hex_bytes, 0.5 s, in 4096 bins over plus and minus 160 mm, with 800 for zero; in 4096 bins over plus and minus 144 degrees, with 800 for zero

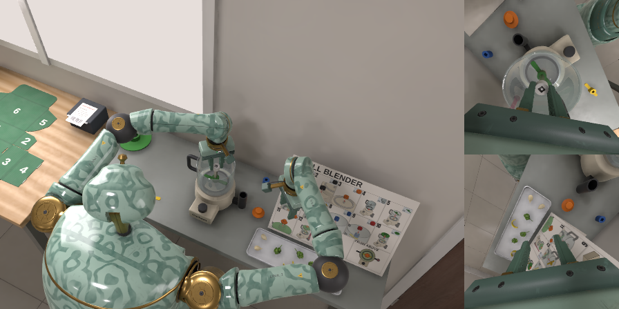R 235 1118 669, 0 100 0, -34 0 94, 48. L 3 1129 842, 0 100 1, -96 0 -29, 25. Base. Camera 1318, 4 78 62, 100 -5 0

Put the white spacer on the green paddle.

80080080080080080090D7FC7FC87A800800800FFF800800800
